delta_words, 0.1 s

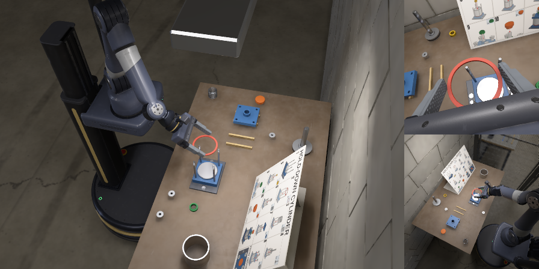R -50 1162 876, 75 64 -18, -23 0 -97, 91. Base. Camera 1345, -4 78 62, 100 5 0

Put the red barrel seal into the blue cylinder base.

R left 2 down 13 near 22 cw 3 close 12 B500500500
